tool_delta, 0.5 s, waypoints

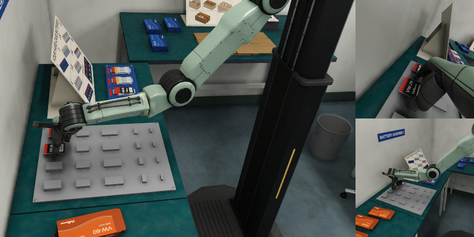R -351 891 992, -25 97 -5, -20 0 98, 40, tips 19 15 149, 20 97 150, 8 52 90, -13 48 80. Base. Camera 911, 6 59 81, 100 -9 0

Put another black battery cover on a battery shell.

R500500500500500500488t500510500i500492500m500500499r500500500 B500500500
